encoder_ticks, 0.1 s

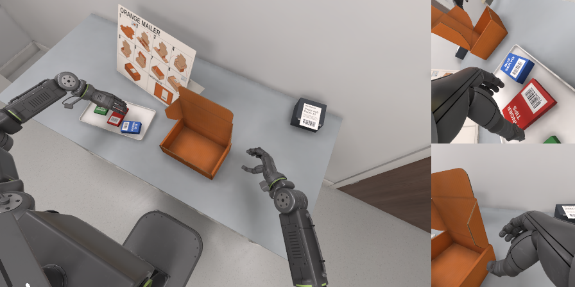R joints 63 74 -71 107 117 -28 18, 525 -211 172, -3 77 -64, 99 12 9, 44, tips 13 11 104, 18 67 106, 3 68 105, -10 68 102, -24 70 92. L joints 47 72 -55 82 116 -65 -89, 499 396 54, 21 2 -98, -16 99 -2, 74, tips 13 4 104, 18 -83 105, 3 -82 105, -10 -82 103, -23 -83 89. Torso joints 678. Base. Camera 265 -208 851, 35 16 -92, 47 -88 2
2766,2888,1236,3266,3376,1729,2257,44,13,11,104,18,67,106,3,68,105,-10,68,102,-24,70,92,2586,2870,1427,2980,3369,1310,1037,74,13,4,104,18,-83,105,3,-82,105,-10,-82,103,-23,-83,89,678,0,0,2048

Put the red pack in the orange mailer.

2767,2887,1236,3265,3374,1728,2259,45,13,11,104,18,67,106,3,68,105,-11,68,102,-24,70,92,2556,2847,1421,2949,3368,1337,1001,74,13,4,104,18,-83,105,3,-82,105,-10,-82,103,-23,-83,89,678,0,0,2048
